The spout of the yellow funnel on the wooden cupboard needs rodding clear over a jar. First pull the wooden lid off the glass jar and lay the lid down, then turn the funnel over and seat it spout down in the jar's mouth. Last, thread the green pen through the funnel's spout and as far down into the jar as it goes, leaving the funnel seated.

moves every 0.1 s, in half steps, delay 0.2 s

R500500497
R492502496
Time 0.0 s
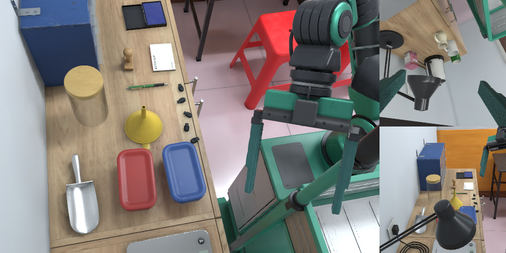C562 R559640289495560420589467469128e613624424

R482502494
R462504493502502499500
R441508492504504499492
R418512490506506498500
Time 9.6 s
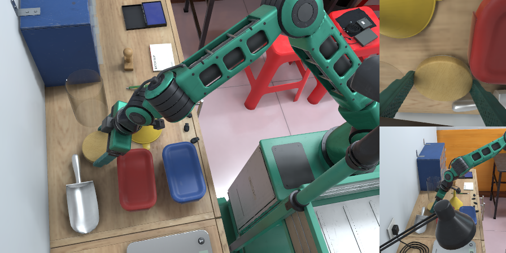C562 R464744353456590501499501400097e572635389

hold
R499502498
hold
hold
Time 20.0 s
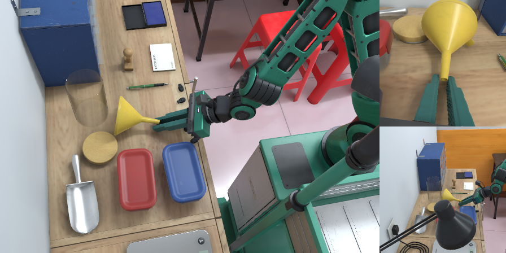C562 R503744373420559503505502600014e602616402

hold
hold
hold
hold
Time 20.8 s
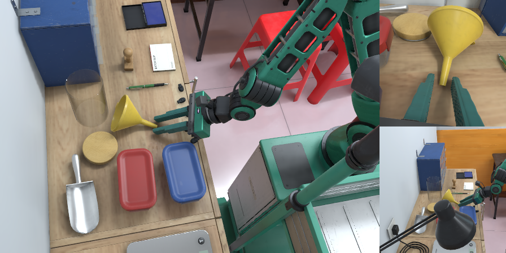C562 R503745373420560504504500600030e602616402

R507458496499498493500
R499452498497500487500
R486450499497500481500
R474456501496500474500
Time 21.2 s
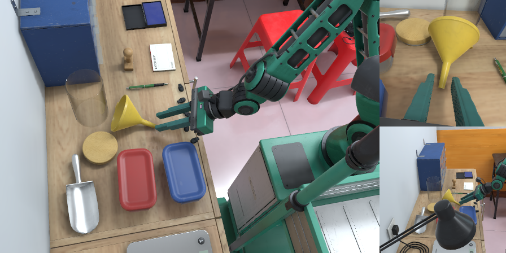C562 R504738373422563503504500600030e609610398

R464458501496502467540
R460458505494502465540e492510515
R460458505494500465540
R462460508496502464540
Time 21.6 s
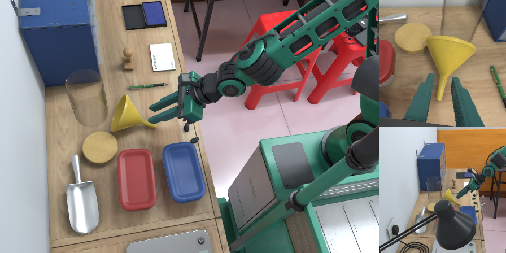C562 R498728374436577501505503600030e616605392

R463460503496502464540
R460466505496502464540
R458474506496502464540
R460486502497502469540
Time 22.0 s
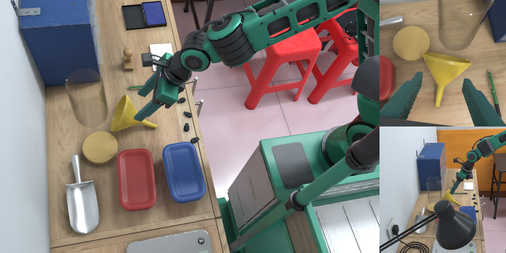C562 R490719376458591498507505600070e609608393

R462494501498502473519
R472500500499502483500
R480502498499500490500
R492500499500500494500
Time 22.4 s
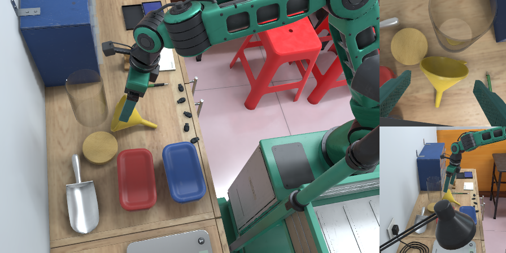C562 R481717377478598496509506599110e592616389

hold
hold
hold
hold
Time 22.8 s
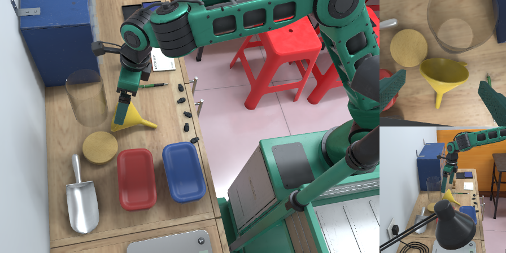C562 R480717377482598495509506599128e587620386

hold
R499504498
R497512497
R496526498501502502500
R493536498
R490546498500502503500
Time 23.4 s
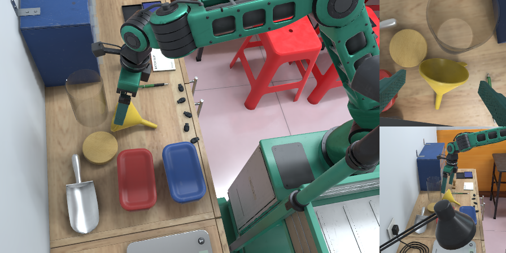C562 R479719377482598495510506599128e586620386

R487552498
R487554498
R489548496501500502500
R492542496
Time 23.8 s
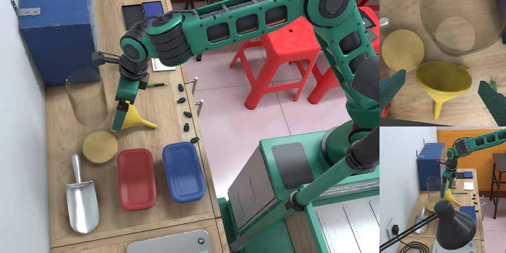C562 R477728377480598496511506599128e583624389

R495532497
R497520497
R497508497
R499502498
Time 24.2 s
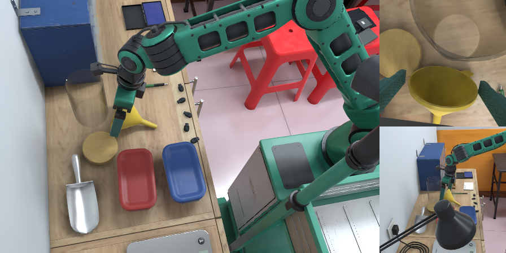C562 R475737377480598496511506599128e580628390

hold
hold
hold
R500498497500500500479
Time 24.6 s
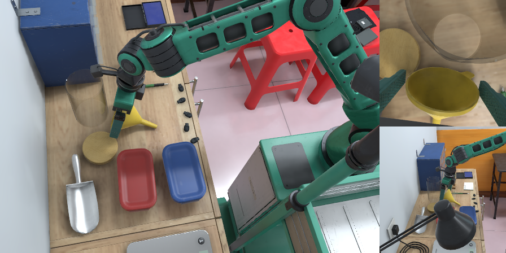C562 R475739377480598496511506599128e579628390

hold
hold
hold
hold
hold
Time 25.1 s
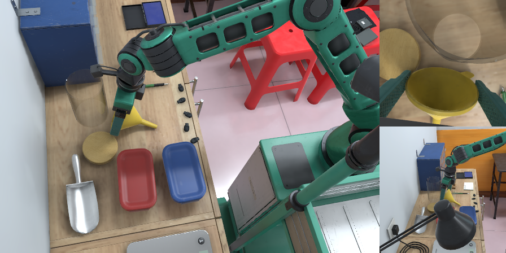C562 R475739377480598496511506599111e579628390

R500494497
R500488497
R503472497500500503500
R507456496501500510500e528484524
R513438497501500517500e549468530
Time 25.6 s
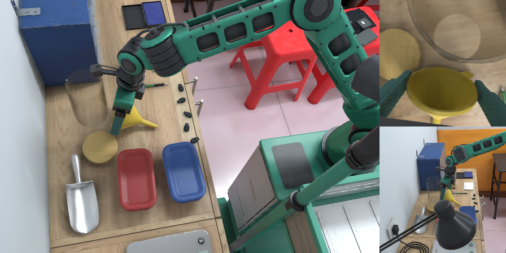C562 R475738377480598496511506599110e579628390

R520424496504500523500e571452529
R522412495505500530500
R519410494503500534500
R513412497503502537500
